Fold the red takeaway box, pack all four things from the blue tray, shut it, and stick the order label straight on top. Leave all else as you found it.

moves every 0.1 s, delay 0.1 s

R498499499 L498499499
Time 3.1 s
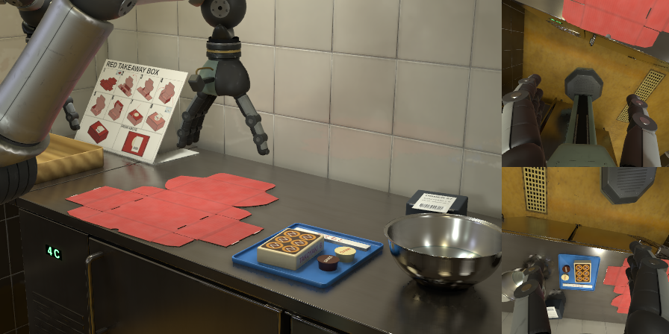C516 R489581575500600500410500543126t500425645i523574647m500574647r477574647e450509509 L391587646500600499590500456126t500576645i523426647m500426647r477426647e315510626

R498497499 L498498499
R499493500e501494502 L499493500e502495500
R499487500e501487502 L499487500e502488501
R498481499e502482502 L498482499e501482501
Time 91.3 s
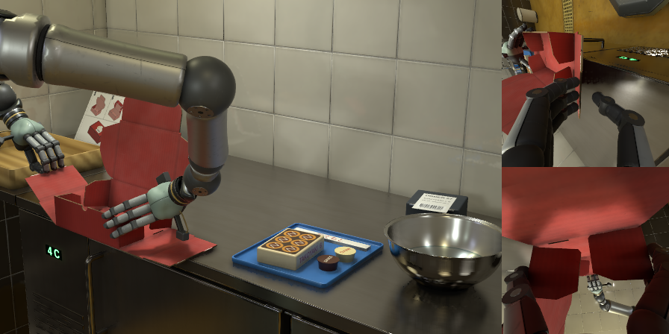C516 R438646652438558554431493428126t500407634i523590635m500602629r477594634e481552553 L372633711560570461449571549019t500520645i523482647m500483647r477483646e271543703

hold
Rm500500501r500498501
R500499498
Ri500501500m500499501r500498501 L501499499
R500499498t500503502r500498501
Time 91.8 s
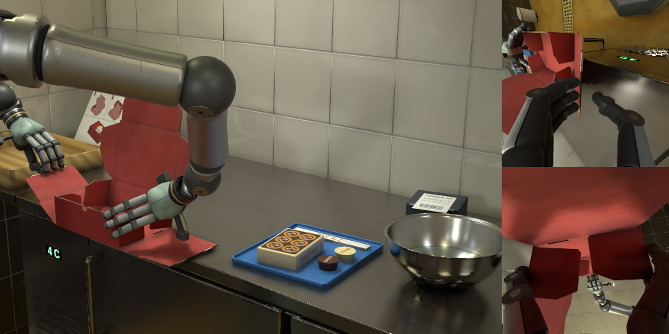C516 R438645652438558554431493428126t500408634i523590635m500603628r477593634e481552552 L372633711560570461449571549019t500520645i523482647m500483647r477483646e271543703

hold
Rm500498501
Ri500499500
L495502502499500498500
Rt500503502 L487506507497501496500
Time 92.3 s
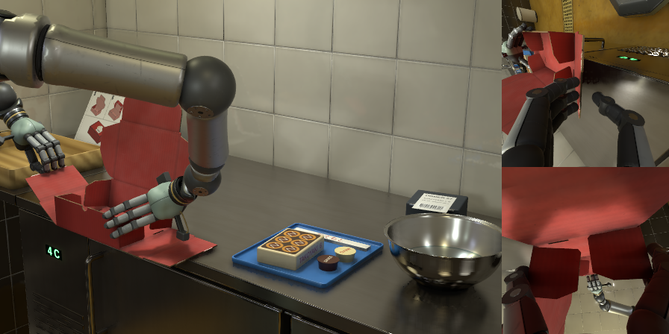C516 R438645652438558554431493428126t500408634i523591635m500601630r477593634e481552552 L373632711560570461450571549019t500520645i523482647m500483647r477483646e271543703

L485512508495501494500
L492518504495501494500
Rm500501500 L501516497496501495500t500501500i500499500m500499500r500499500
L509508491498500496500
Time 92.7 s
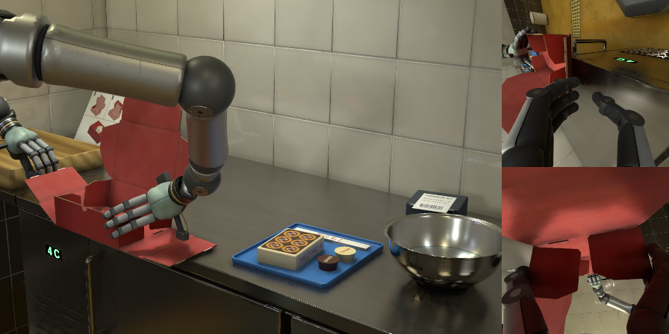C516 R438645652438558554431493428126t500408634i523590635m500601630r477593634e481552552 L368639714565562455456578545019t500520645i523482647m500483647r477483646e271547703

L513497487500499498500t500502500i500497500m500497500r500497500
Rt500503503 L515488484502499500500t500502500i500498500
L516482485503499501500t500503500i500497500m500497500r500496500
Rm500498501 L514479487504499501500t500503500i500497500m500497500
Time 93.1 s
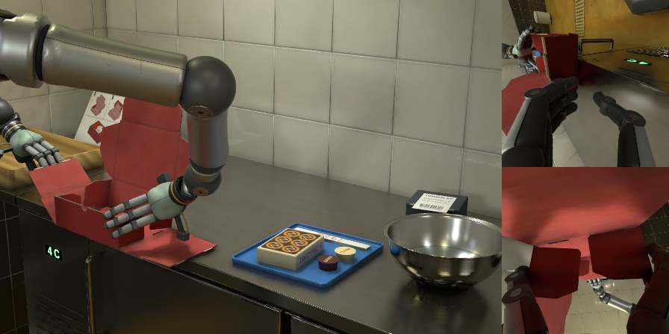C516 R438645652438558554431493428126t500408634i523590635m500602629r477593634e481552552 L374637708566561456457579545023t500521645i523480647m500480647r477481646e272548703

L513480488504499502500t500503500i500497500m500497500r500497500
Rr500499501 L513484487505499503500t500504500i500496500m500496500r500496500
Rt500503501 L513488487506498503500i500497500e505492504
L513491487506498503500t500505500i500494500m500495500r500495500e504493502
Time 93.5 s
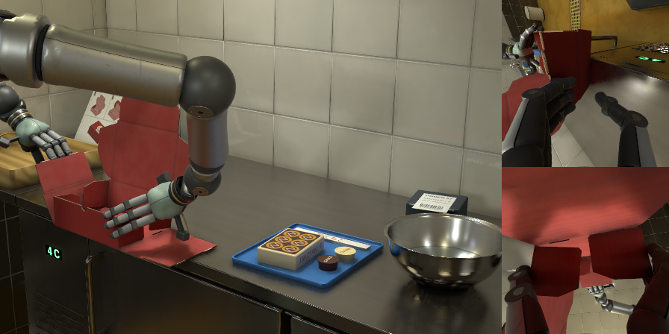C516 R438645652438558554431493428126t500409636i523590635m500601630r477594634e481552552 L380629703565566462454574549030t500525645i523477647m500476647r477477646e270545702

L512493487506499502500t500503500i500497500m500498500r500498500
Rt500501500 L512495487506499502500t500505500i500493500m500495500r500495500
Ri500501500 L512496488506498503500t500502500i500496500m500498500r500498500
L512498488506498503500t500505500i500493500m500495500r500495500
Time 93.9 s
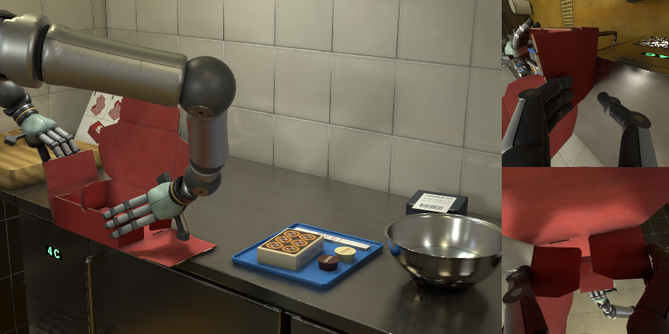C516 R438645652438558554431493428126t500409635i523590635m500601629r477594634e481552552 L386627698563571470450567554039t500529645i523472647m500472647r477473647e272544703

Rr500497502 L511500489505499502500t500502500i500496500m500498500r500498500
Rt500501501 L512500488505499502500t500505500i500493499m500495500r500495500
Ri500499500 L512501488505499502500t500503500i500496500m500498500r500498500
Rt500501501 L512503488504499502500t500506500i500493500m500495500r500495500
